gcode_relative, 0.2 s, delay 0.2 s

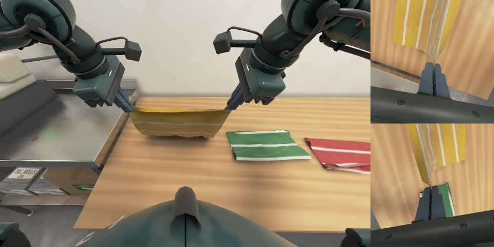R 390 -123 1091, 32 15 -94, 95 -1 32, 1. L 397 157 1077, 29 -14 -94, -95 1 -30, 2. Base. Head 0 43. Camera 112 0 1281, 73 0 -68, 0 -100 0

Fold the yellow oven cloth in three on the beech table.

T1 G91 G1 X-26.1 Y0.1 Z-25.3 A0.1 B5.3 C0.0 S0.9
T2 G91 G1 X-26.5 Y0.3 Z-24.2 A0.2 B5.3 C0.0 S0.9
